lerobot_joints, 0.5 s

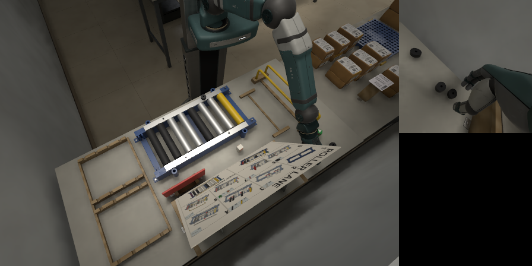R joints -15 64 75 5 0, 727 195 68, -1 0 -100, 97 26 -1, 44, tips 15 18 125, 24 76 126, 6 76 126. Torso joints 742. Base. Camera 871 -325 902, -43 11 -90, 31 95 -3
{"j1.pos": -15.0, "j2.pos": 64.2, "j3.pos": 74.7, "j4.pos": 4.5, "j5.pos": -0.1, "grip.pos": 45, "thumb_x.pos": 15.2, "thumb_y.pos": 17.6, "thumb_z.pos": 124.5, "index_x.pos": 23.6, "index_y.pos": 76.2, "index_z.pos": 125.7, "middle_x.pos": 6.4, "middle_y.pos": 76.3, "middle_z.pos": 125.6, "t1.pos": 742.0, "forward.pos": 0.0, "left.pos": 0.0, "turn_left.pos": 0.0}

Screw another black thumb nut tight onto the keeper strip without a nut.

{"j1.pos": -15.6, "j2.pos": 67.6, "j3.pos": 69.5, "j4.pos": 6.2, "j5.pos": -0.3, "grip.pos": 45, "thumb_x.pos": 15.4, "thumb_y.pos": 17.7, "thumb_z.pos": 124.7, "index_x.pos": 23.6, "index_y.pos": 76.4, "index_z.pos": 125.8, "middle_x.pos": 6.4, "middle_y.pos": 76.8, "middle_z.pos": 125.9, "t1.pos": 742.0, "forward.pos": 0.1, "left.pos": 0.0, "turn_left.pos": 0.0}
